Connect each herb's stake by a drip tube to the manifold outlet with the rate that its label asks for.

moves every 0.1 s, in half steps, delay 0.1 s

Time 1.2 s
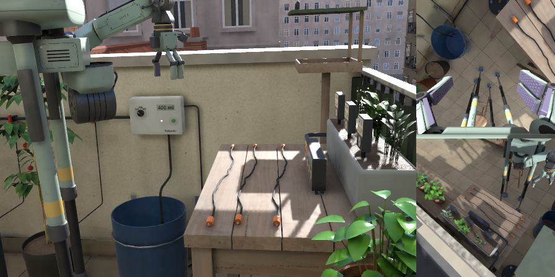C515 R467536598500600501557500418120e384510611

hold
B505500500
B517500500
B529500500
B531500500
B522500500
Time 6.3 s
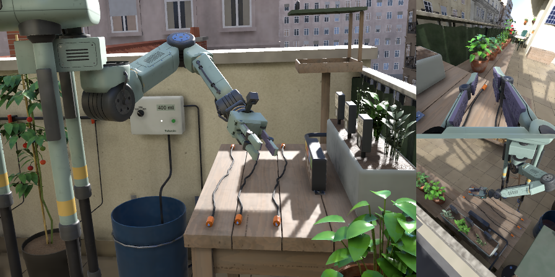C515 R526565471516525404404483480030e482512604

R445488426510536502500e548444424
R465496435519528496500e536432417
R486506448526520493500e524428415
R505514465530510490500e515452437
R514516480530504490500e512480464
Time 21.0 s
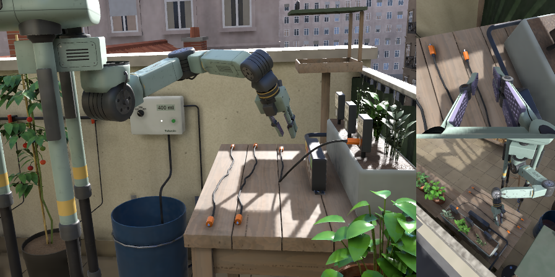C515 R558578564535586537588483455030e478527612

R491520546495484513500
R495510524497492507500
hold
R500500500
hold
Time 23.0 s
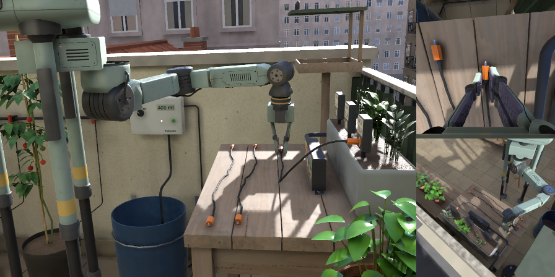C515 R558595579502599510597500477014e477541615

hold
R500480500504508495500
R501462498509516488500
R500446496511524483500
R500444494513528483500
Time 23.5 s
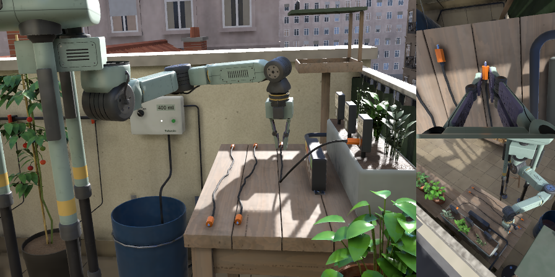C515 R559588579510598514594495468013e474537616

R499446491513530482500
R499452487515530482500
R497458484515530482500
R496462483517530483500
R496466481517530483500
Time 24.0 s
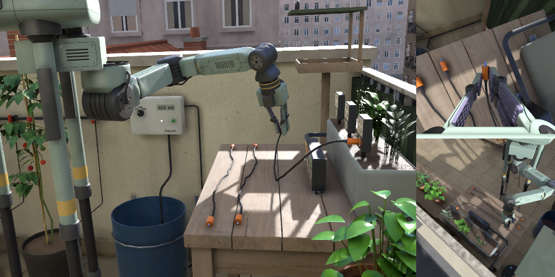C515 R558576576531593522581487442013e469530618

R494470481519528484500
R493474478518528486500
R492478476518530486500
R491482473517532489500
R490488470516532491500
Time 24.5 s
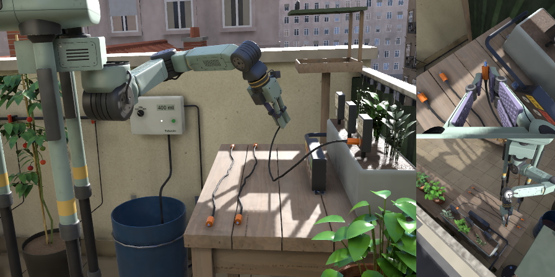C515 R556570570549583526561489421013e464526619

R487494467514534492500
R485500466513536494500
R484508464510536495500
R483514461510536497500
R481520459506536500500
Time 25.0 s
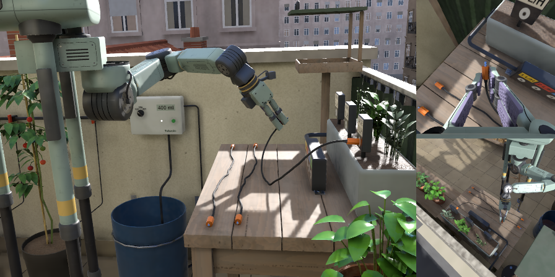C515 R552570561560578518532497405013e460527621

R480524456506538502500
R482526452504538501500
R482526451503538503500
R488524448500536504500
R492522448500534504500
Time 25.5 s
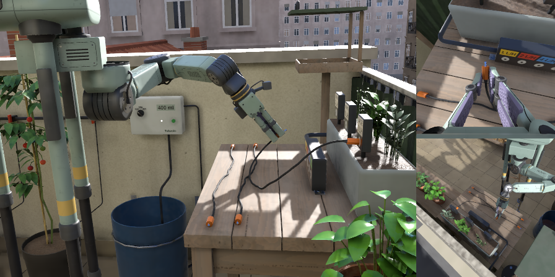C515 R548577548562579500500501400013e458531622

R496518454500526506500
R499514463498520506500
R501508479
hold
R500500500500500500500
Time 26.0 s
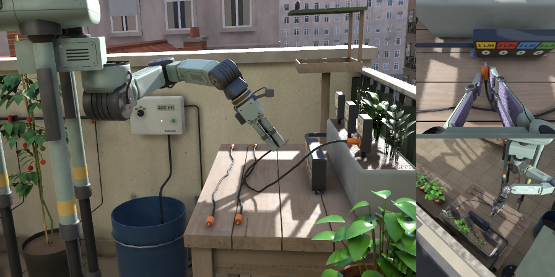C515 R548580540558581491485500401013e462534621

hold
R502500501501500503500
R506506500503500514500
R509512499505500526500
R512518496505502532500
R514520497506502534500
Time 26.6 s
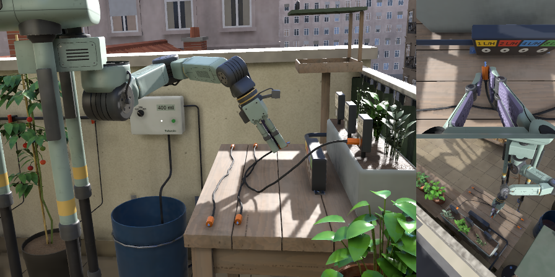C515 R549582540546589493484500401013e468530618

R519520496507500537500
R521520495507500537500
R526520495505500536500
R530518494505502532500
R532512495504502523500
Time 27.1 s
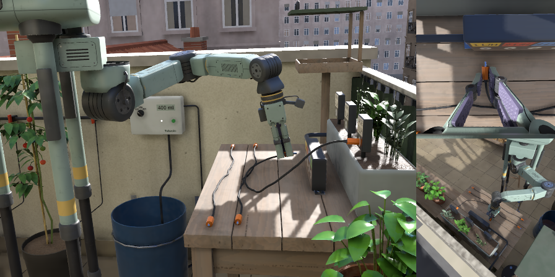C515 R555587539515599497483500401013e485528607

R530506494503500510500
R523502496
R520500497
R523500496
R527498495499500497500
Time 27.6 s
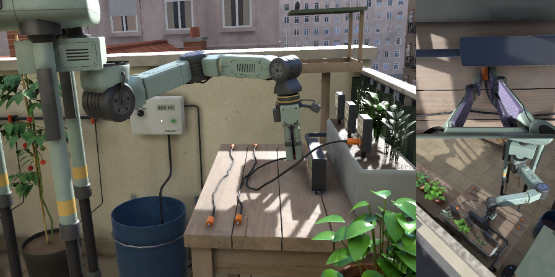C515 R561588538509600498483500401013e491528602

R532500495498500493500
R536500495498500489500
R536500496
R527500497
R516500497498498493500
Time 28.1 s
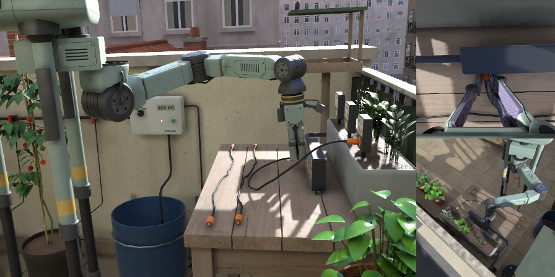C515 R563588538509600498482500402013e492529601

R506498500500498496500
R500498500
R496498500499500497500
R496498500
hold
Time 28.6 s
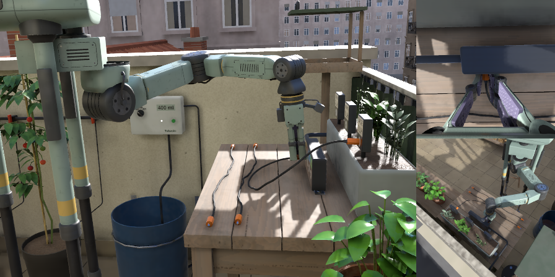C515 R563588538510599498483500402013e492528602

hold
R498498499500500500517
hold
R498496499
R497494501501500498500
R492476503500498489500
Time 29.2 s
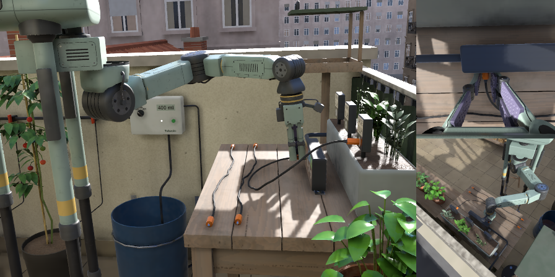C515 R563588538510599498483500402029e491528602

R487456506497494480500
R477448510496490471500
R472458517498488467500
R470470523498482465500e431492547
R475480527498478467500
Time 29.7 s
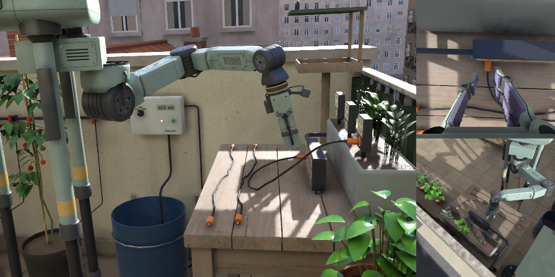C515 R558578541532595499490502400030e477523611

R480488531496474471500
R485496533497470475500
R490502537496466477500
R494506538495466479500
R495508541494464483500
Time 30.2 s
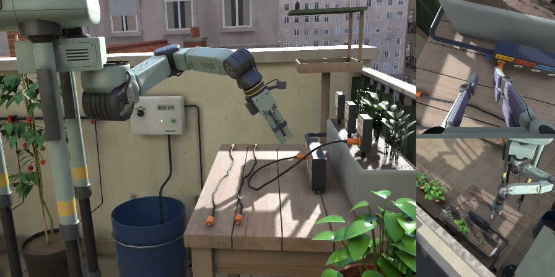C515 R553576549554584508517498401030e466524618

R493508540493464485500
R491506541494464487500
R486506544493462489500
R482504542495460492500
R477502543494460493500
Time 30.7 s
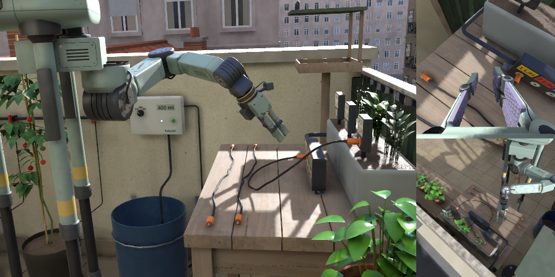C515 R551578560559577522547488413030e461526620

R475500542495460496500
R471502542494460498500
R471504542495460502500
R472506545492460505500
R475510550489462511500
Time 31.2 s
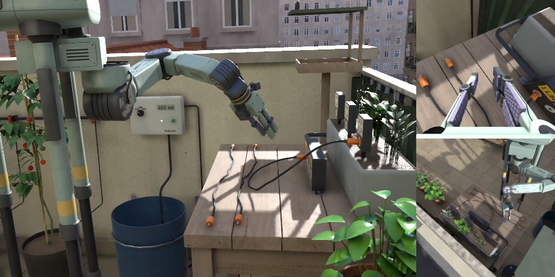C515 R544578570552577536572483433030e459526621

R474514552486464514500
R475514548485468516500
R479514545487470517500
R484514537490478515500
R489512528491484514500
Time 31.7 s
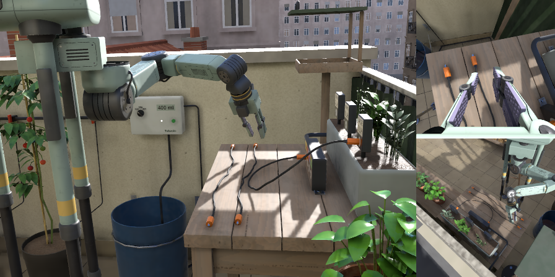C515 R538581583528587540592488462030e455529622

hold
R499500504499496504500
hold
R500500500
R499502502498500499500
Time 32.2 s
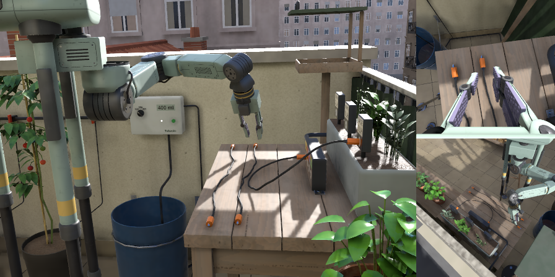C515 R536582586521590538594491467030e455529622

R503508510490496505500
R506516517479492511500
R509524523473488515500
R508528524470486517500
R508534524473488515500
